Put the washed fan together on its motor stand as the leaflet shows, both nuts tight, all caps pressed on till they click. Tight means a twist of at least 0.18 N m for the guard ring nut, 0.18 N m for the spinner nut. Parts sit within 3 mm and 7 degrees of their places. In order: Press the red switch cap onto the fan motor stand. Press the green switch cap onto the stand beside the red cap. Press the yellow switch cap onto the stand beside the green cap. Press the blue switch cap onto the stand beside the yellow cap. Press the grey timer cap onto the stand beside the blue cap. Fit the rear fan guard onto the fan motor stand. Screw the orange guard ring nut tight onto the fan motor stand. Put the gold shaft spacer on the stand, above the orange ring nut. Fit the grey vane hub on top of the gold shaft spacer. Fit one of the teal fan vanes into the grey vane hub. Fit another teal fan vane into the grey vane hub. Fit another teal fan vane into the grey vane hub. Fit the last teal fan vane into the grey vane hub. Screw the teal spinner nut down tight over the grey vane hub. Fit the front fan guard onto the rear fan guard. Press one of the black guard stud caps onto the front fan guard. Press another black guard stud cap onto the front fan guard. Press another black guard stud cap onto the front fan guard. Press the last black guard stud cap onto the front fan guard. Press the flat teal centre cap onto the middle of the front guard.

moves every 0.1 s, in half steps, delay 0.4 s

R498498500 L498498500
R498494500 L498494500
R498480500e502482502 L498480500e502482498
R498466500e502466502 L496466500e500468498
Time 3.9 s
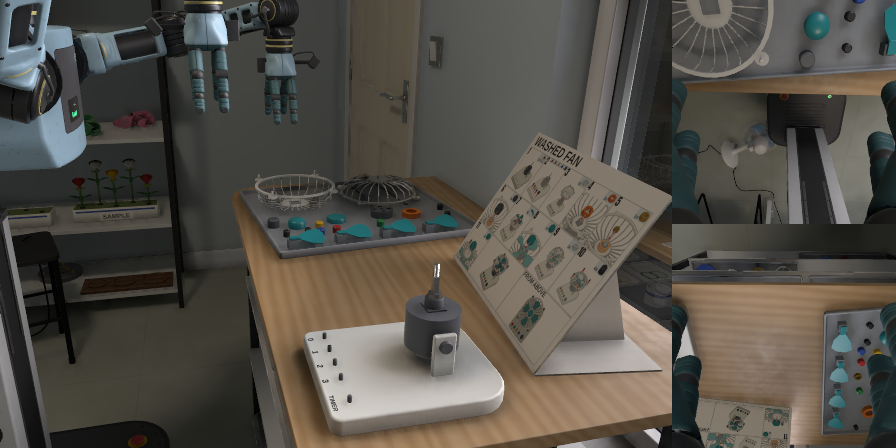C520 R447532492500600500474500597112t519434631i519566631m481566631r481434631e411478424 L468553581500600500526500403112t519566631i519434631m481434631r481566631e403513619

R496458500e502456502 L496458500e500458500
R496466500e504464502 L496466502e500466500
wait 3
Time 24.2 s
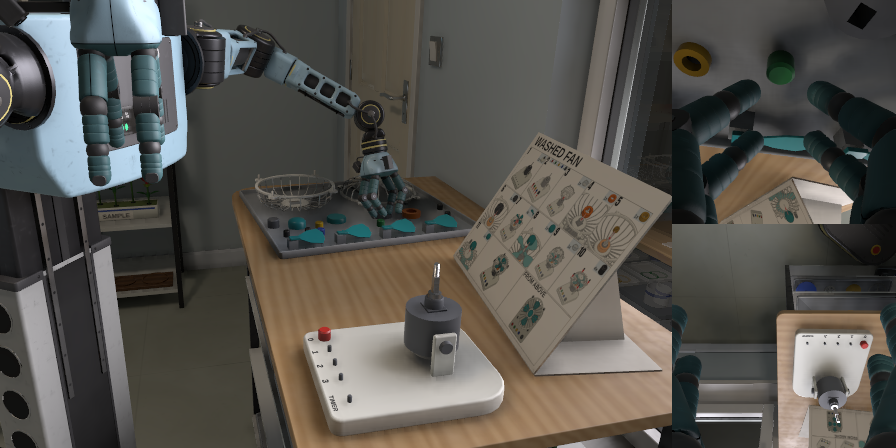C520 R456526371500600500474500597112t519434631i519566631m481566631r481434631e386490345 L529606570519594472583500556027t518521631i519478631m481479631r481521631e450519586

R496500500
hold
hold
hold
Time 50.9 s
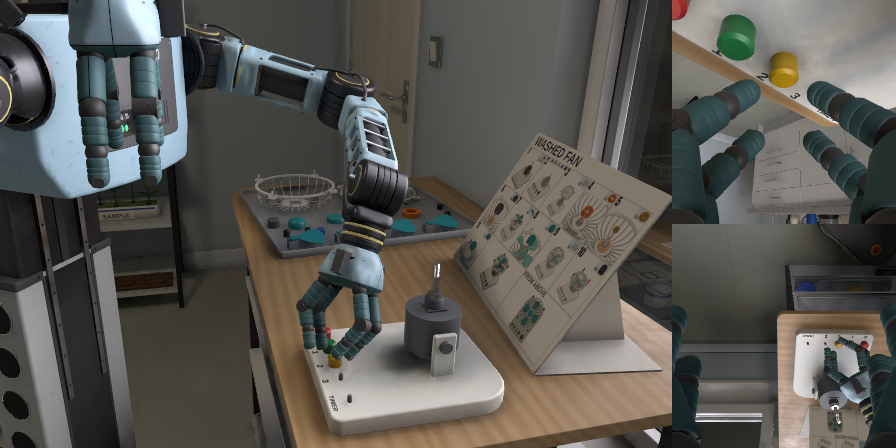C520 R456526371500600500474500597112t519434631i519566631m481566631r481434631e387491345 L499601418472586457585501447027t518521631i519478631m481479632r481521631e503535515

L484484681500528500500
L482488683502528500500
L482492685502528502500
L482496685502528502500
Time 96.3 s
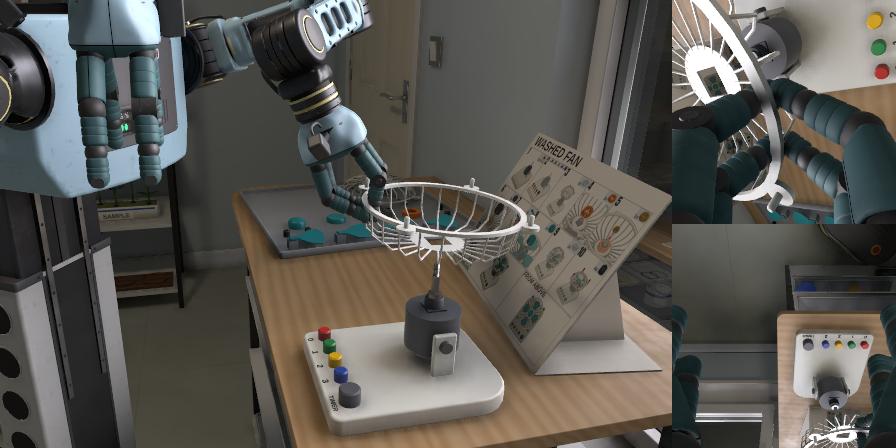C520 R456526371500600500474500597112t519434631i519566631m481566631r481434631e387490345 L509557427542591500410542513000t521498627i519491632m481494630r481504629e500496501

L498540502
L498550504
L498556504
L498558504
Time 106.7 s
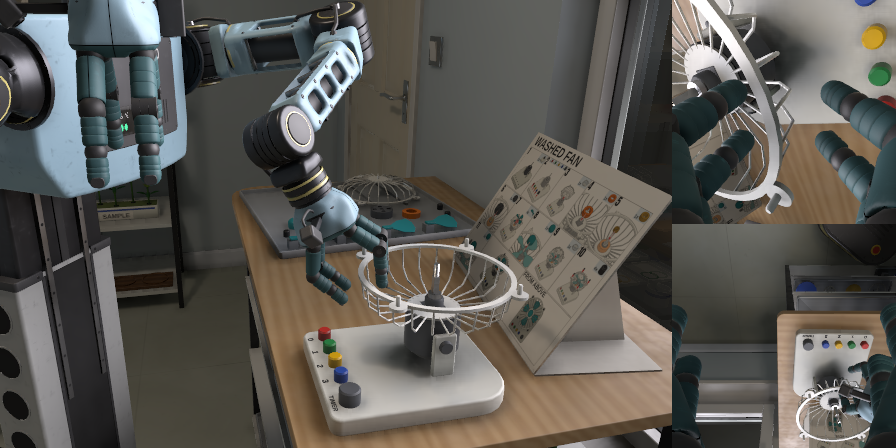C520 R456526371500600500474500597112t519434631i519566631m481566631r481434631e387490345 L509583427548587500413548515043t518529631i519470631m481472631r481530631e501507496

L508362543500468504500
L516380578499444508500
L526414617497414510500
L535448648497392512500
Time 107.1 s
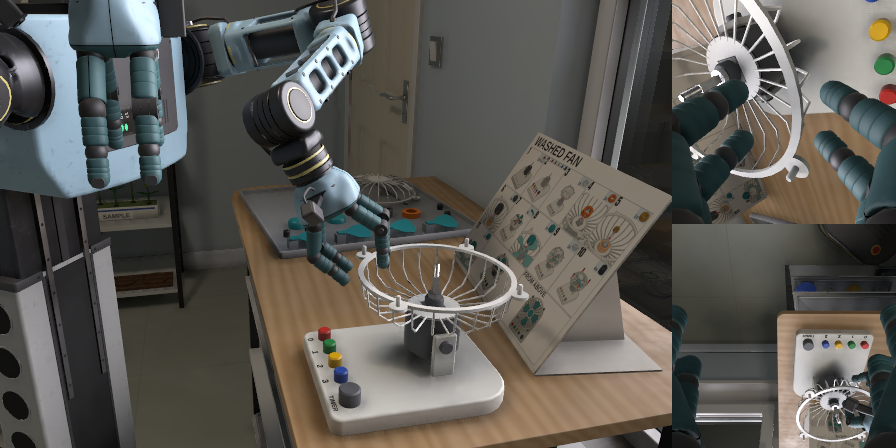C520 R456526371500600500474499597112t519434631i519566631m481566631r481434631e387490345 L509573427548587500413548514042t518529631i519471631m481472631r481529631e501504497

L542478667495376514500e508496601
L545498677493370513500
L544510681491366511500
L544514683489366509500
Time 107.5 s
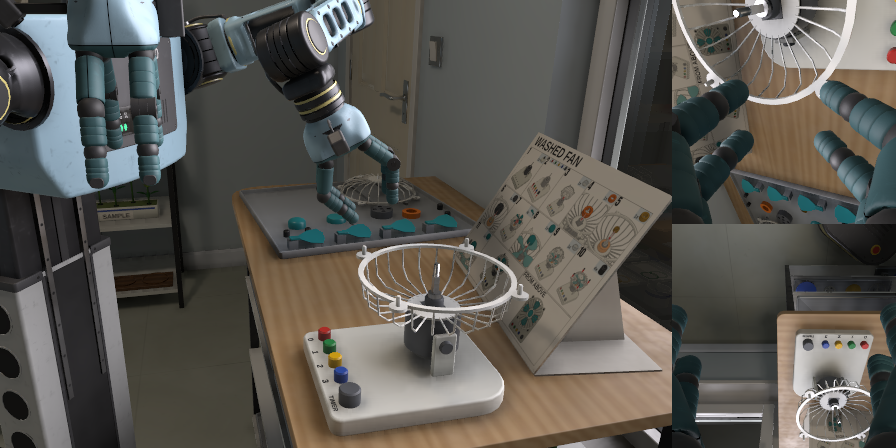C520 R456526371500600501474499597112t519434631i519566631m481566631r481434631e387490345 L512556438543589512411545488042t518529631i519471631m481471631r481529631e501496505

L544518685487366507500
L544522687487366505500
L542528687486368503500e453536646
L542534687486368501500
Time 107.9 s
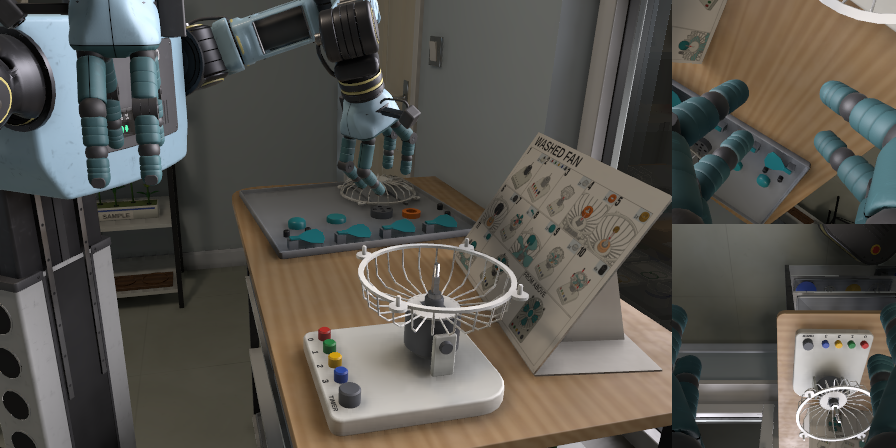C520 R456526371500600501474499597112t519434631i519566631m481566631r481434631e387491345 L518555464522593530435537433042t518529631i519471631m481471631r481529631e502496522

L540542685486370497500
L538552683488372495500
L536562680491374493500
L535570676491376491500
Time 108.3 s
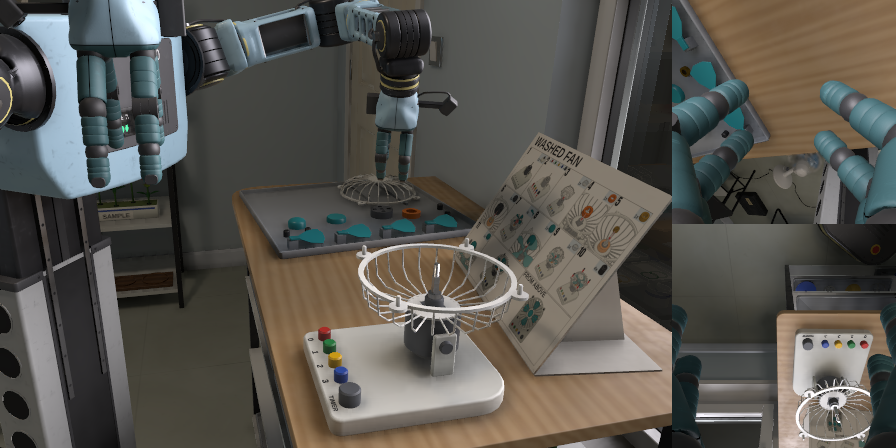C520 R456526371500600501474499597112t519434631i519566631m481566631r481434631e387491345 L525558492498596529493529404042t518529631i519471631m481471631r481529631e498501544

L535578674493378489500
L533584672495380487500
L531586670497382486500
L531588670501382486500
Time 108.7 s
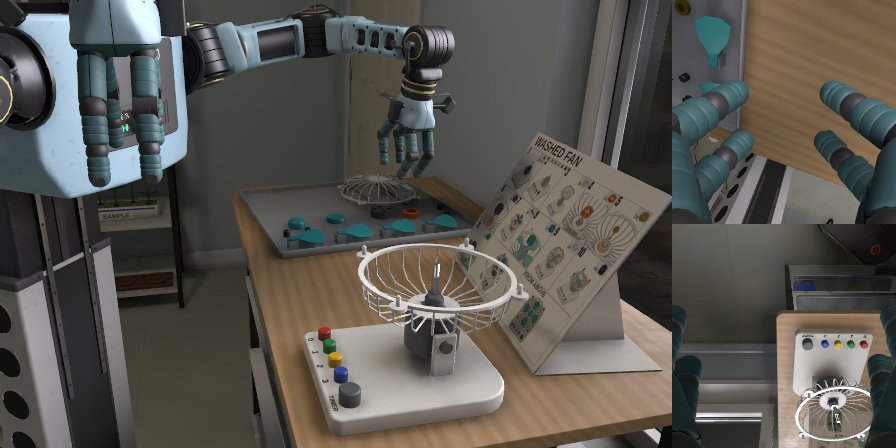C520 R456526371500600501474499597112t519434631i519566631m481566631r481434631e387491345 L531566518485598515554521419042t518529631i519471631m481471631r481529631e488508564

L529588668504382484500
L529588668506382484500
L530590666508384485500
L530588666508384485500
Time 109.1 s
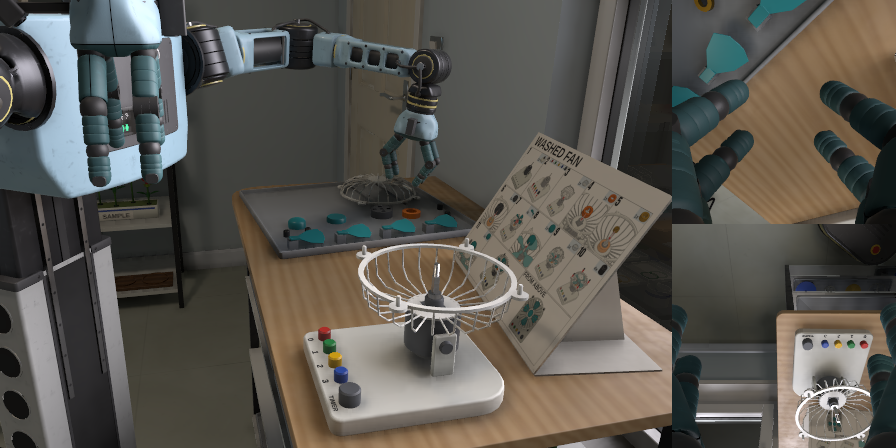C520 R456526371500600500474500597112t519434631i519566631m481566631r481434631e387491345 L537578543485599502593515465042t518529631i519471631m481471631r481529631e477515574

L528586658509390487500e523510486
L526580643511400489500e539510474
L519570612511422491500
L514558580511444493500
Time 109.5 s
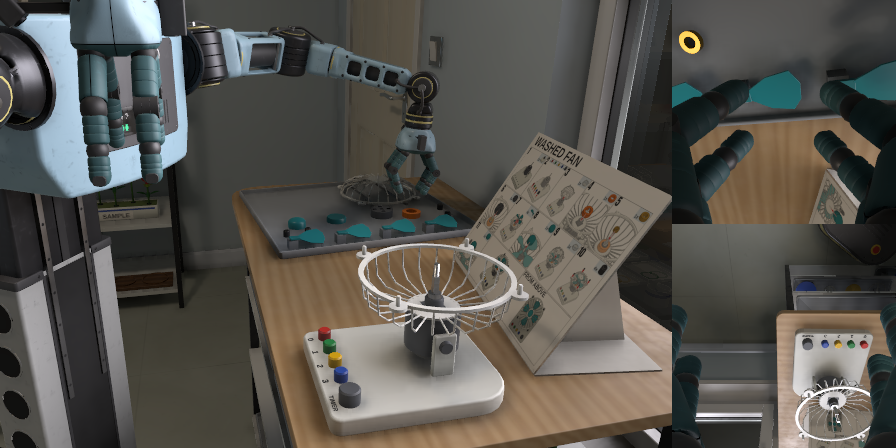C520 R456526371500600500474500597112t519434631i519566631m481566631r481434631e387491345 L542592568492600496596509525042t518529631i519471631m481471631r481529631e472518577

L507538549
L504520524505482494500
hold
hold
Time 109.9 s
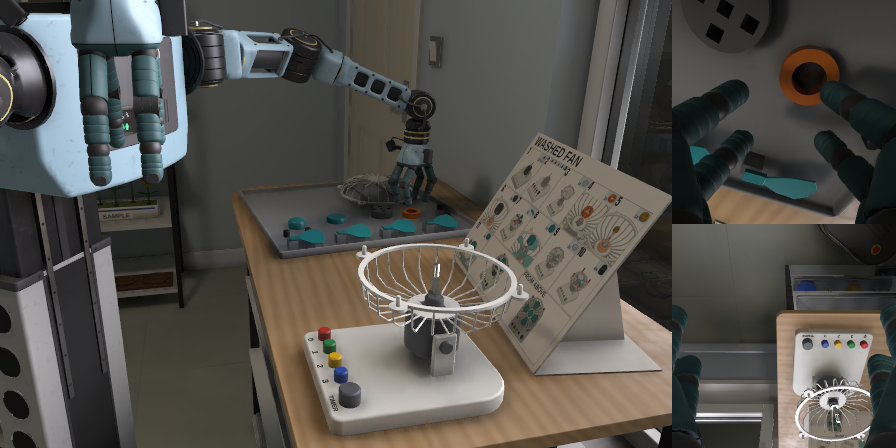C520 R456526372500600500474500597112t519434631i519566631m481566631r481434631e387490345 L546604588498600497573503568042t518529631i519471631m481471631r481529631e477520574

hold
L498498500502500500500
L498498500
hold
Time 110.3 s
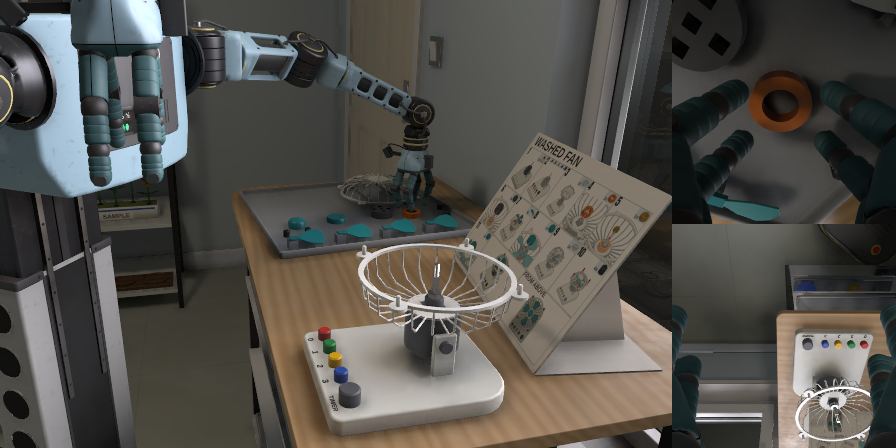C520 R456526371500600500474500597112t519434631i519566631m481566631r481434631e387490345 L547608592500600499565500576042t518529631i519471631m481471631r481529631e480522572

L496502500
L496518498
L496534498
L496532498
hold
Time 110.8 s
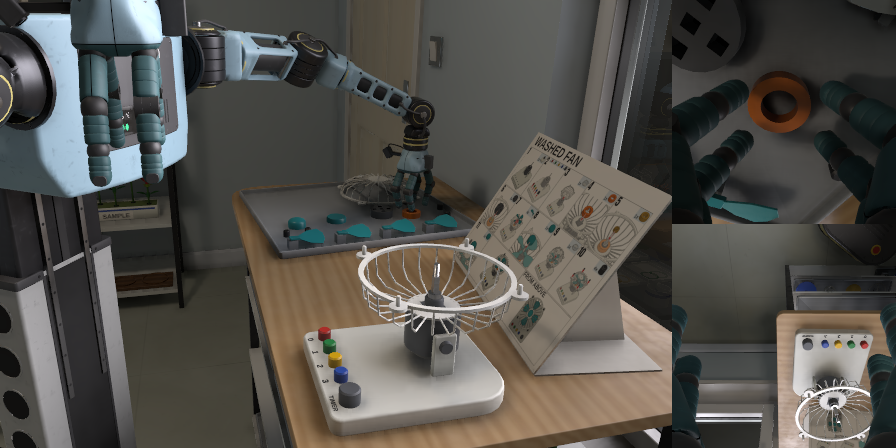C520 R456526371500600500474500597112t519434631i519566631m481566631r481434631e387490345 L547608592500600500565500576042t518529631i519471631m481471631r481529631e480522572

hold
hold
hold
L498498498
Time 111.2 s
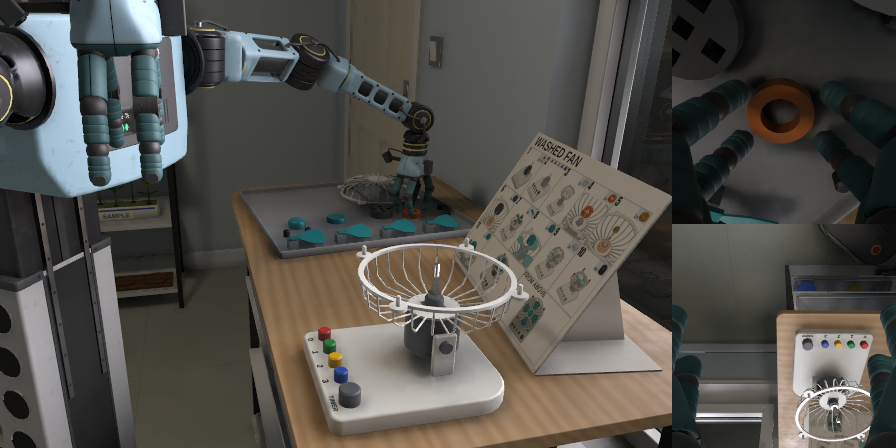C520 R456526371500600500474500597112t519434631i519566631m481566631r481434631e387490345 L547612592500600500565500576042t518529631i519471631m481471631r481529631e481524571

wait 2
L498498498
L498498496
hold
L498498496
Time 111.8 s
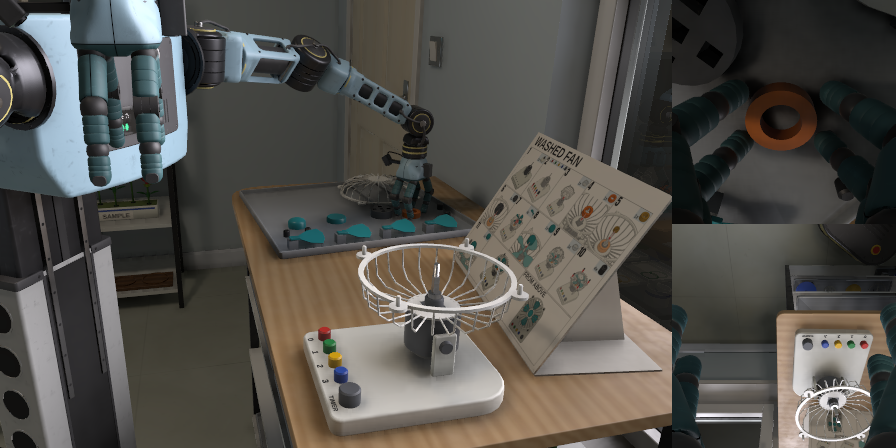C520 R456526371500600500474500597112t519434631i519566631m481566631r481434631e387490345 L547613592500600500565500576042t518529631i519471631m481471631r481529631e481524570

hold
hold
hold
Lt500495500i500505500m500505500r500495500
L496496500
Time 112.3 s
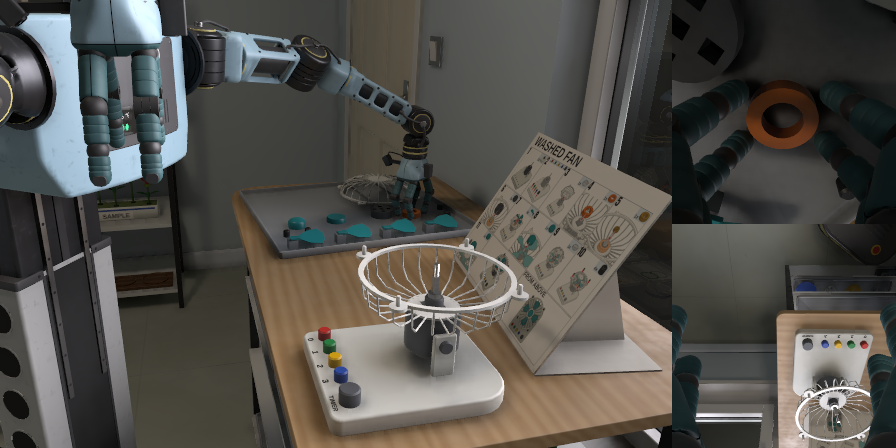C520 R456526371500600500474500597112t519434631i519566631m481566631r481434631e387490345 L547613592500600500565500576042t518529631i519471631m481471631r481529631e481524570

Lt500495500i500505500m500505500r500495500
L496496498t500495500i500505500m500505500r500495500
Lt500495500i500505500m500505500r500495500
Lt500499500i500505500m500501500r500495500
Lt500497499i500504499m500505499r500496499
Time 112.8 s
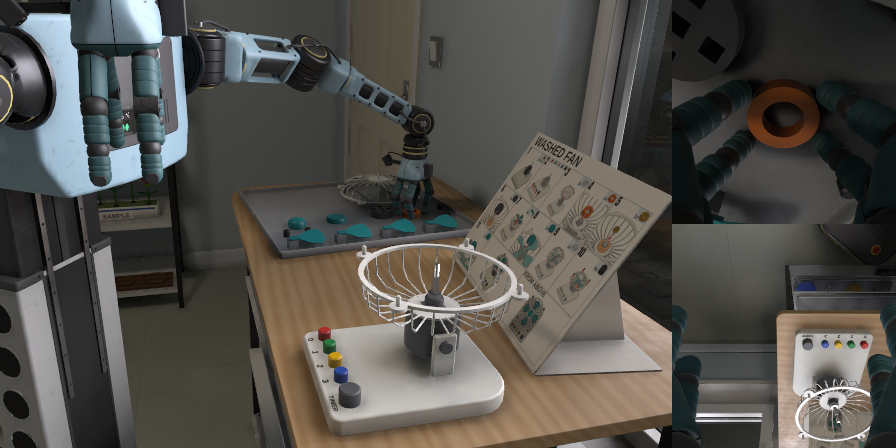C520 R456526371500600500474500597112t519434631i519566631m481566631r481434631e387490345 L547613591500600500565500576035t518526631i519474631m481474631r481526631e481524570

Lt500492497i500513496m500514496r500487496
Lt500486495i500521492m500522492r500479492
Lt500484494i500523490m500524490r500477490
Lt500485495
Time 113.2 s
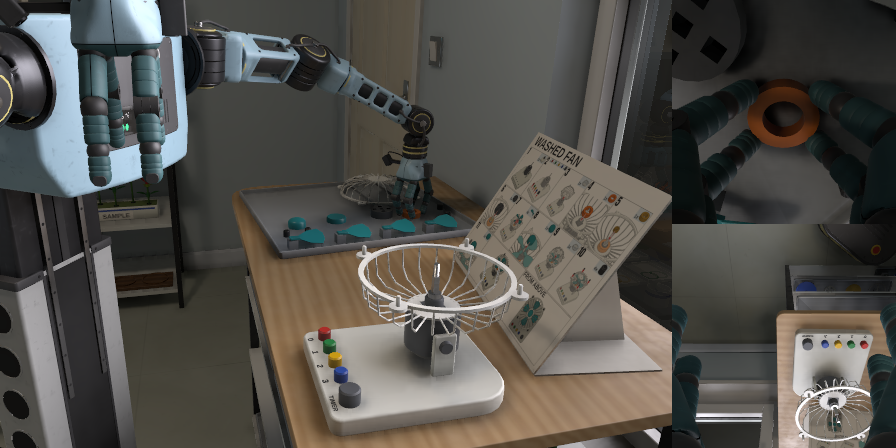C520 R456526371500600500474500597112t519434631i519566631m481566631r481434631e387490345 L547613591500600500565500576029t518522632i519477632m481477632r481522632e481524571

Lt500486495i500522491r500478491
hold
hold
hold
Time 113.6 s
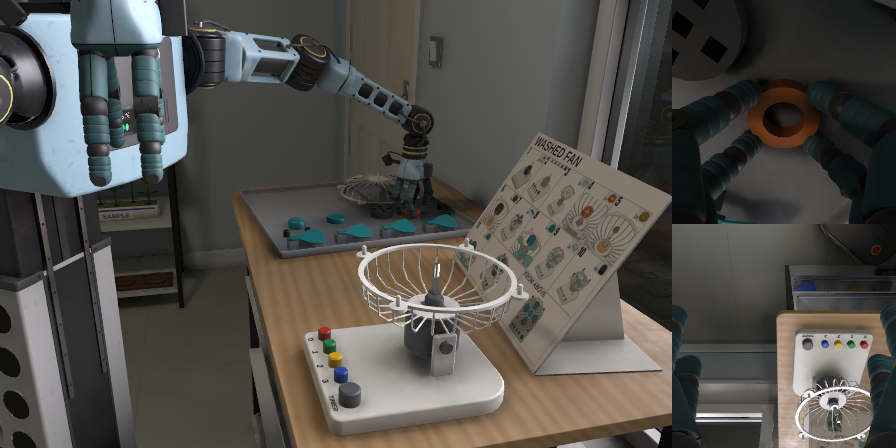C520 R456526371500600500474500597112t519434631i519566631m481566631r481434631e387490345 L547613591500600500565500576026t519521630i519479631m481479631r481521631e481524571

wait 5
L496498500
L496498502
hold
hold
hold
L497478492
L496458481500498500500
L495440449500496500500
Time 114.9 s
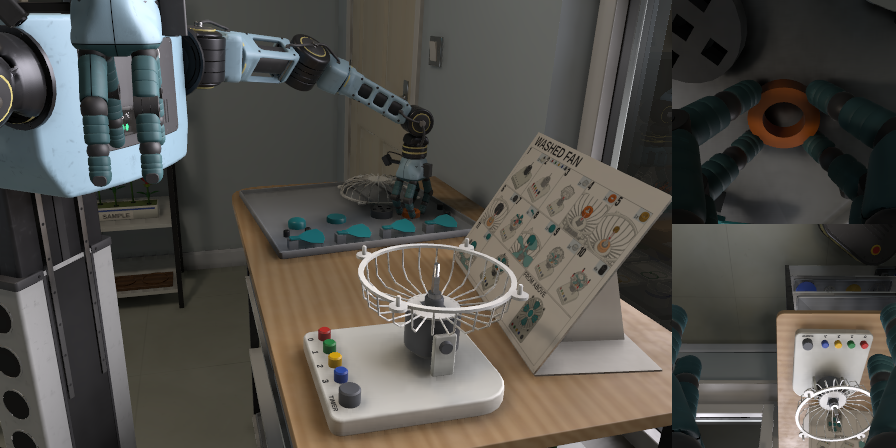C520 R456526371500600500474500597112t519434631i519566631m481566631r481434631e387490345 L547613591500600500565500576025t519521630i519479631m481479631r481520631e481524571

L492430415500494500500
L490424380500492500500
L488422358498490500500
L485422346498490500500
L486422340498490500500
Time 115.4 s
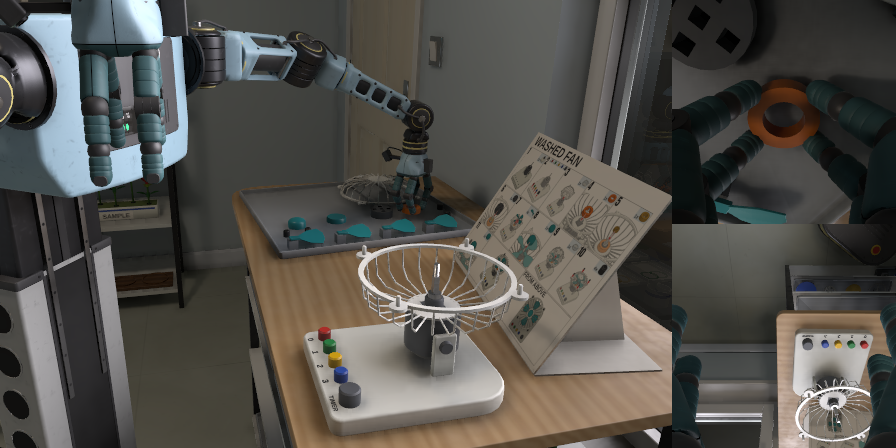C520 R456526371500600500474500597112t519434631i519566631m481566631r481434631e387490345 L546608589500600500565500576025t519521630i519479631m481479631r481520631e478522573

L484424338500488500500
L484424336500488502500
L484428334500488502500
L484428334498488502500
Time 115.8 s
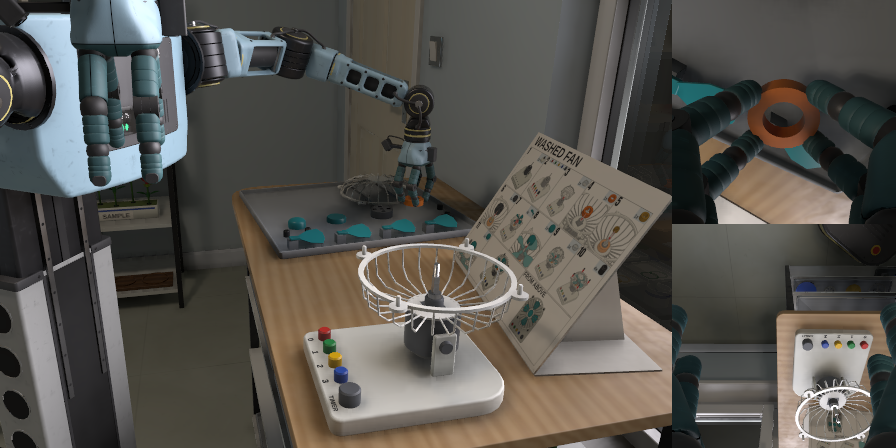C520 R456526371500600500474500597112t519434631i519566631m481566631r481434631e387490345 L545597570500600500561499579025t519521630i519479631m481479631r481520631e472519577

L485434332498488502500
L483438331498488502500
L483444327498488502500e571466435
L483448327498488502500
